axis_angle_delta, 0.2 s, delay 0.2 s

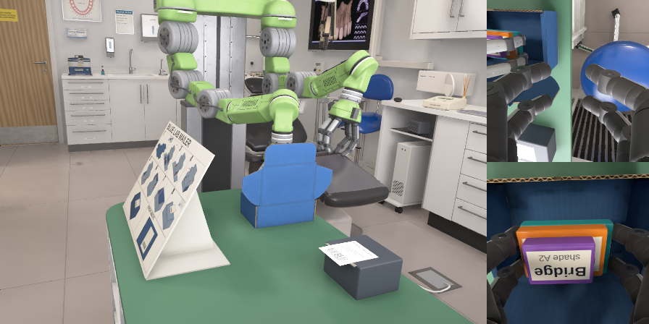R 571 -4 826, 0 0 -100, 1 100 0, 80, tips 19 -48 147, 18 47 147, -18 47 147, -18 -49 147. L 574 171 945, 0 -26 -97, 1 97 -26, 32, tips 18 24 147, 18 -24 147, -18 -24 147, -18 24 146. Base. Camera 1536 -490 1216, -90 35 -27, 35 94 3

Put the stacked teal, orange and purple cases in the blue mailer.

right position: 0.0 0.0 -5.0; rotation: 0.33 -0.92 0.20 0.2; gripper: 6.5; thumb: 0.0 1.2 0.0; index: 0.0 -1.9 -0.1; middle: 0.0 -1.9 -0.1; ring: 0.0 2.0 -0.1
left position: 0.0 0.0 0.0; rotation: 0.44 0.90 -0.08 0.1; gripper: 3.3; thumb: 0.0 0.0 0.0; index: 0.0 0.0 0.0; middle: 0.0 0.0 0.0; ring: 0.0 0.0 0.0
base: 0.0 0.0 0.0
